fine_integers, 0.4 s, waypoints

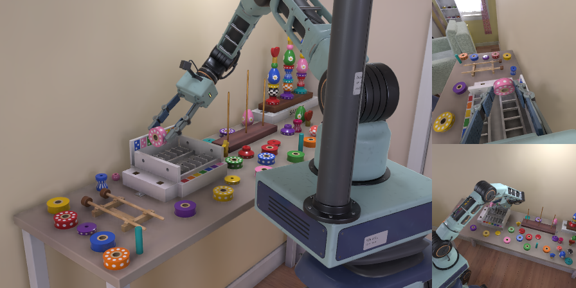R 574 154 137, -20 76 -61, 91 38 18, 51. Base. Camera -613 630 591, 82 -44 -36, -47 -88 1
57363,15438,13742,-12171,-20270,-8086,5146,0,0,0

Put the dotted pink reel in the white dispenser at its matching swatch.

57623,15747,12168,-12258,-20142,-8107,4603,-16,-29,0
